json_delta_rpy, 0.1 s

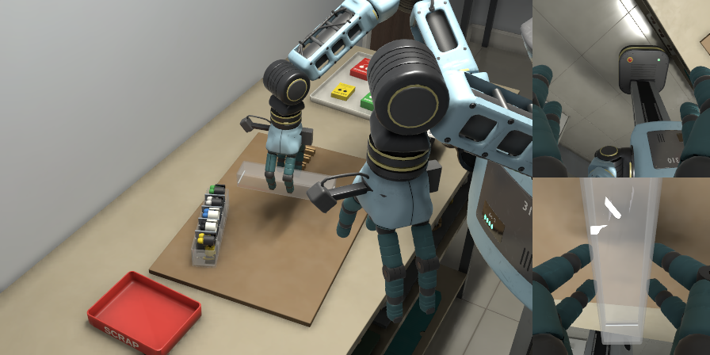R 355 -404 122, 0 0 -100, -57 -82 0, 42, tips 19 -29 130, 19 30 131, -19 30 131, -19 -29 131. L 462 197 474, 0 0 -100, 0 -100 0, 112, tips 19 66 131, 19 -66 131, -19 -66 131, -19 66 131. Base. Camera 766 705 1040, -25 -75 -61, -95 32 0

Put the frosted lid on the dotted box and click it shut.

{"right": {"position": {"x": 12.1, "y": -0.3, "z": -0.8}, "rotation": {"roll": 0.1, "pitch": 0.1, "yaw": 7.9}, "grip": 0.25}}
